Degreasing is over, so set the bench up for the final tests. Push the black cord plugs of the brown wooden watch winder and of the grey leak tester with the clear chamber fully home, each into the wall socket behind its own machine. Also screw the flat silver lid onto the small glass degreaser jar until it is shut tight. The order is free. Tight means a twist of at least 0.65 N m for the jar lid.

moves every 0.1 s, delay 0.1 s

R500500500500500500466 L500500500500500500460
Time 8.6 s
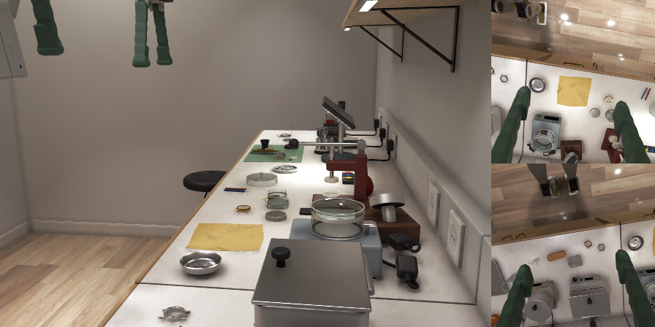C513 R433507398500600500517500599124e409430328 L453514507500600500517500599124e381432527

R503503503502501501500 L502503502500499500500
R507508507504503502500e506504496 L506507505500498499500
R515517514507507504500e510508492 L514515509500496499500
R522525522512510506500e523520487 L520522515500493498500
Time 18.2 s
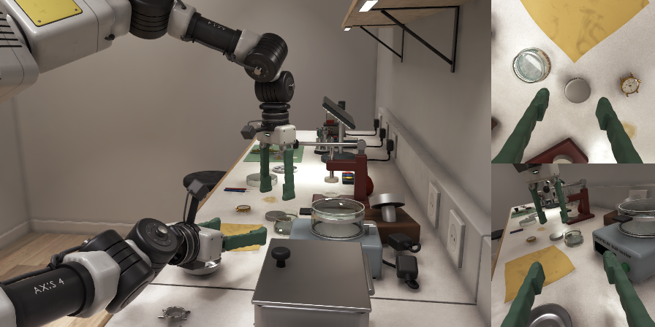C513 R496591470552521583585500447090e426566335 L518593534501600500441500581073e448483524

L500500503500499500500
R500500500 L500500500
hold
hold
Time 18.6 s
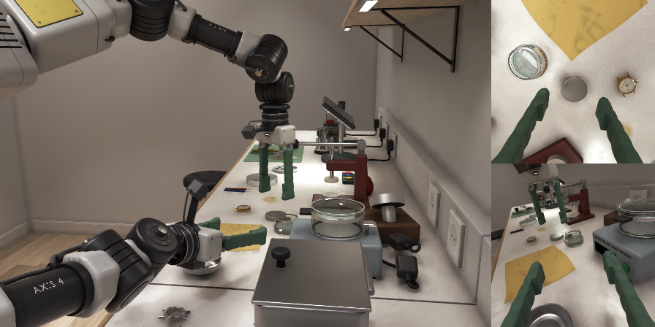C513 R496591470552521583585500447090e426566336 L517593535501600500440500580073e448484524

L500500500
L500503500
L500508500
L500515500
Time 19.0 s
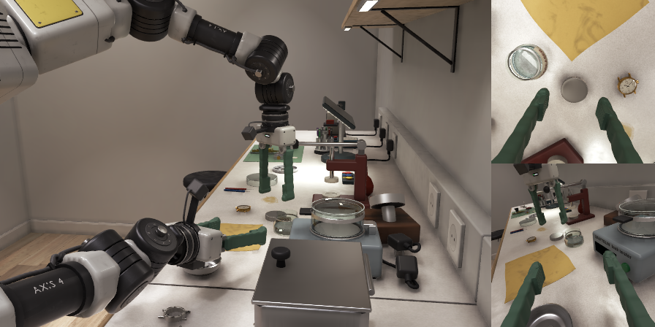C513 R496591470552521583585500447090e426566336 L517594535501600500440500580073e448484524

L499522501
L499524501
L500522501
L500517500500500500500
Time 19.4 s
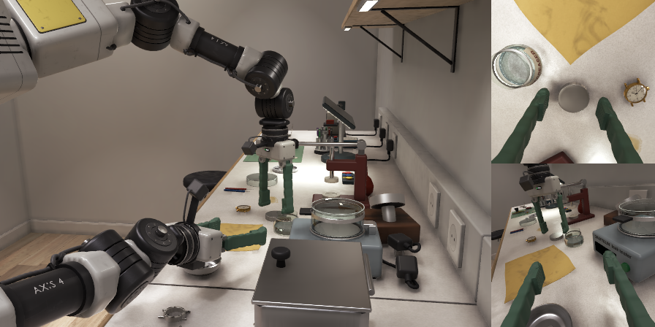C513 R496591470552521583585500447090e426566336 L517603536501600500440500580073e450489524

L500511499
L500506499
L500502500
hold
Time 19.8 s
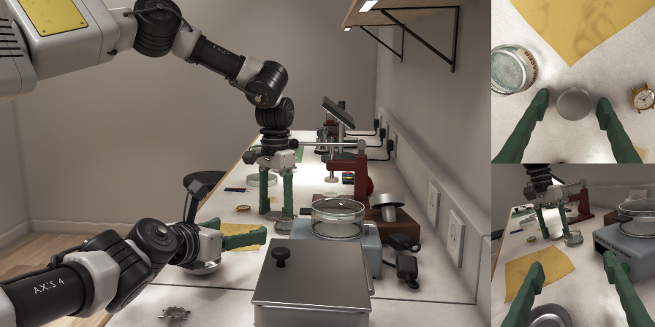C513 R496591470552521583585500447090e426566336 L517608535500600500440500580073e451493524

L500500500500500500460
L500500500500500500460
L500500500500500500460
L500500500500500500460
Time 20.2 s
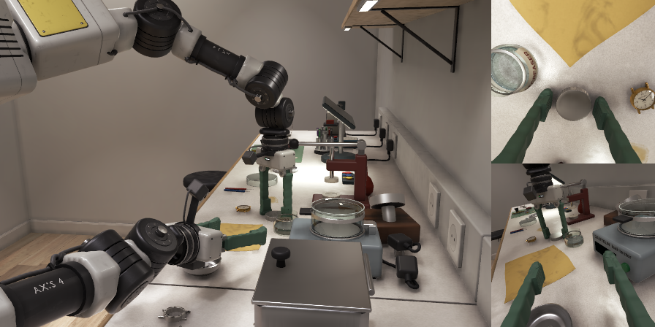C513 R496591470552521583585500447090e426566336 L517608535501600500440500580056e451493524

L500500500500500500460
L500500500500500500490
L500500500500500500490
L500500500500500500490
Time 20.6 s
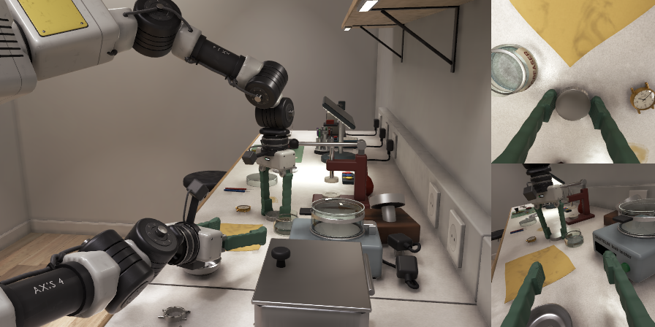C513 R496591470552521583585500447090e426566336 L517608535500600500440500580051e451493524

hold
hold
hold
hold
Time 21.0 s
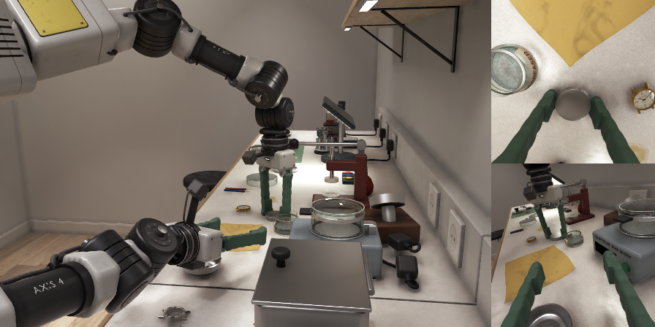C513 R496591470552521583585500447090e426566336 L517608535500600500440500580051e451493524

L500494499
L500488498
L501479496
L501473493
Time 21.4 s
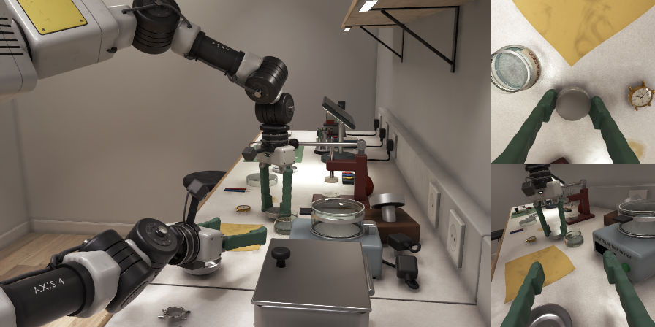C513 R496591470552521583585500447090e426566336 L517604535501600500440500580051e450491524

L503472486
L504476479
L505484471
L507491465e506498491
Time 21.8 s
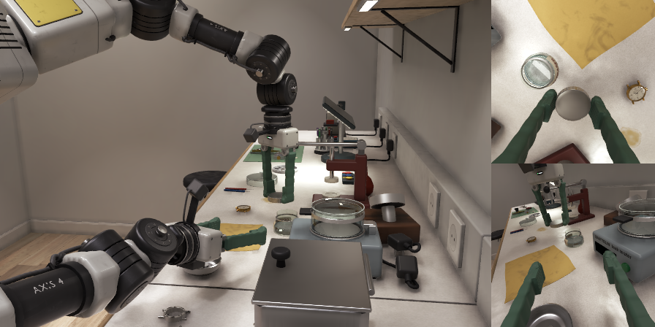C513 R496591470552521583585500447090e426566336 L519593528501600500440500580051e449484523

L506497467e507504492
L505500472e507507493
L504501481
L502502489
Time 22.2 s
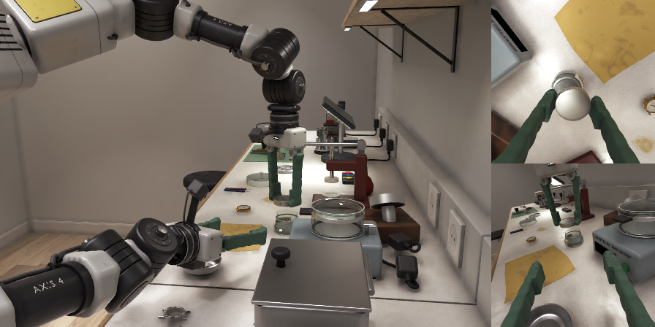C513 R496591470552521583585500447090e426565336 L521591514500600500440500580051e452484519

L501501495
hold
L500500500
hold
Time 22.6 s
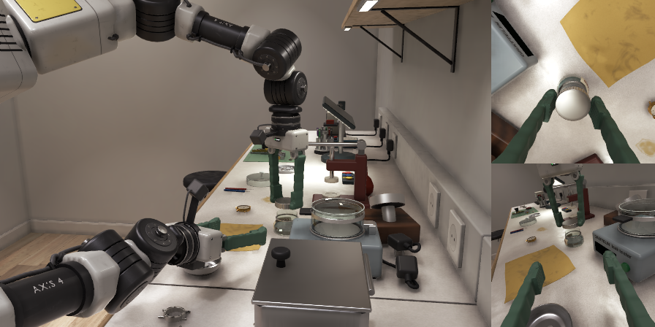C513 R496591470552521583585500447090e426565336 L522592512500600500440500580051e453485518

L500501500
L500505500
L500510500
L501513500
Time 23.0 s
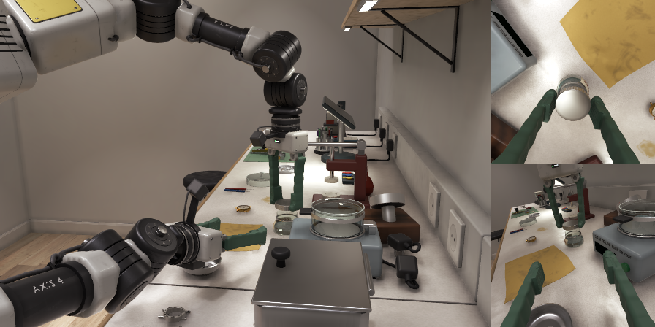C513 R496591470552521583585500447090e426565336 L522593512500600500440500580051e453485518

L501512500
L500508500
L500505500500503500500
L500504500500514500500
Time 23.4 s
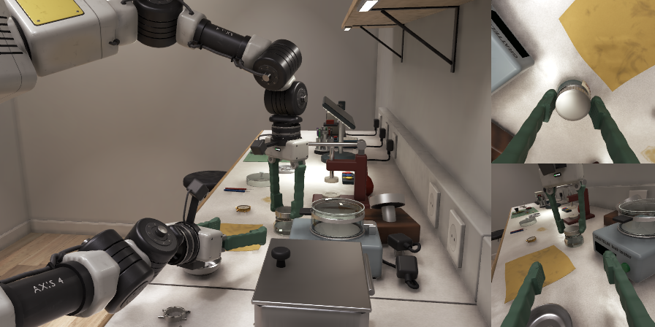C513 R496591470552521583585500447090e426565336 L522597512501600500440500580051e454488518

L500504500500526500500
L500504500500531500500
L500505500500533500500
L500504500500533500500
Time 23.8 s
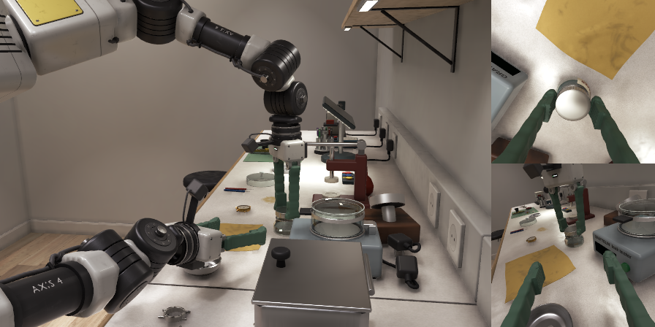C513 R496591470552521583585500447090e426565336 L522597512501600500474500597051e454486517

L500504501500533500500
L500504501501533500500
L500505501501533500500
L499504501500532500500
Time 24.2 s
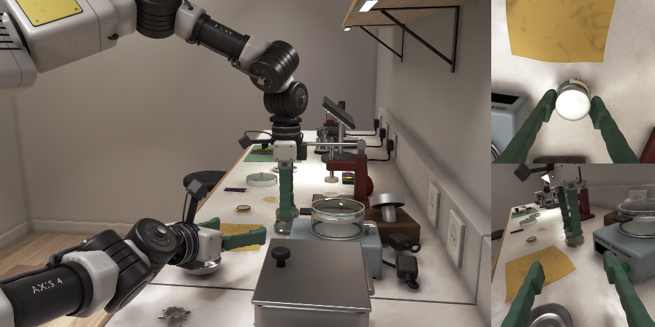C513 R496591470552521583585500447090e426565336 L522597512501600500524500597051e455483515

L499504501501532500500
L499505501501533500500
L499505501501533500500
L499504502501533500500
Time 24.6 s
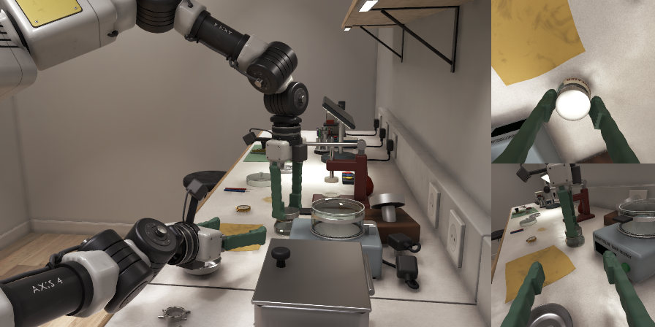C513 R496591470552521583585500447090e426565336 L522597512501600499567500575051e455480512

L499505502501533500500
L498505502501532500500
L498504502501532500500
L498505502501533500500
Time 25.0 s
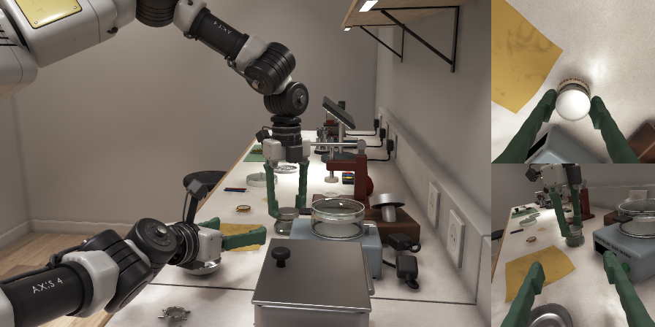C513 R496591470552521583585500447090e426565336 L522597512501600499594499535051e456478510

L499505502501533500500
L499505502501532500500
L499505502501532500500
L499505502501533500500
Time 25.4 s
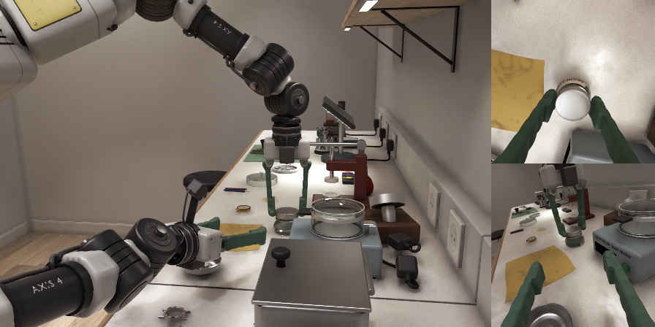C513 R496591470552521583585500447090e426565336 L522597512500600499599499486051e457475507

L499504502501533500500
L498504502501533500500
L498505502500532500500
L499505502500532500500
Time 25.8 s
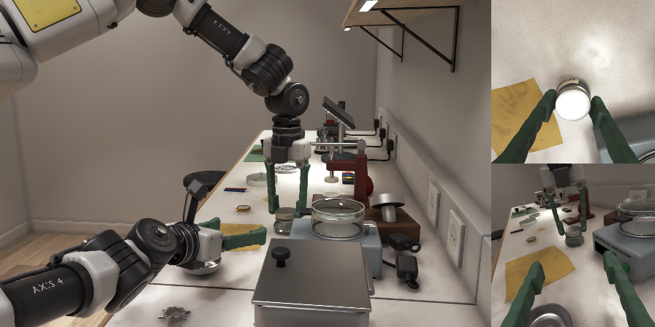C513 R496591470552521583585500447090e426565336 L522597512500600500580500440051e457474504

L499505502501533500500
L499505502501533500500
L499504502500532500500
L498504502500532500500
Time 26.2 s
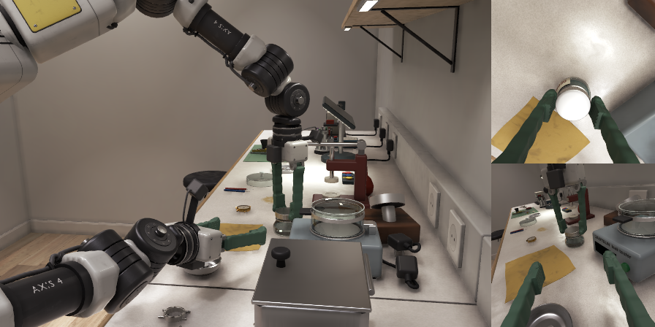C513 R496591470552521583585500447090e426565336 L522598511500600500543500410051e457474503

L498505502500533500500
L499505502500533500500
L500504502500533500500
L500504502500532500500
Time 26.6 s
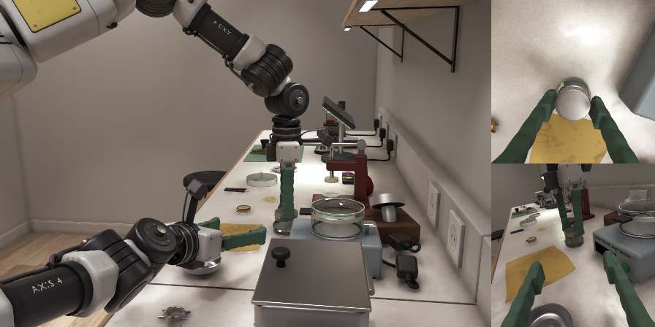C513 R496591470552521583585500447090e426565336 L522598511500600500495500400051e457474503

L500505502500532500500
L500505502500533500500
L500504502500533500500
L500504502500532500500
